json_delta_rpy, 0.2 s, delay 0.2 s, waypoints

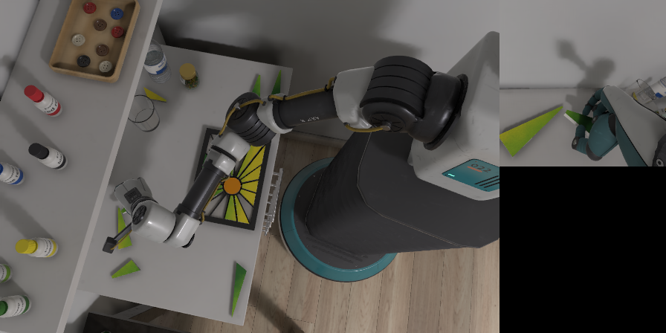R 322 -648 40, 7 -10 -99, -48 -88 6, 10, tips 18 29 107, 18 64 108, 6 45 63, -10 42 56, -22 42 51. Base. Camera 343 -302 1038, -23 -10 -97, -38 92 -1

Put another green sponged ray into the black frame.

{"arm": {"position": {"x": 33.1, "y": 24.5, "z": 0.0}, "rotation": {"roll": 1.0, "pitch": 0.8, "yaw": 37.2}, "grip": 0.00, "thumb": {"thumb_x": 0.0, "thumb_y": 5.8, "thumb_z": -3.0}, "index": {"index_x": 1.1, "index_y": -6.2, "index_z": -2.6}, "middle": {"middle_x": 0.0, "middle_y": 0.0, "middle_z": -0.1}, "ring": {"ring_x": -0.2, "ring_y": 0.2, "ring_z": -0.3}, "little": {"little_x": 0.8, "little_y": -0.9, "little_z": 0.0}}, "base": {"forward": 0.0, "left": 0.2, "turn_left": 0.0}}
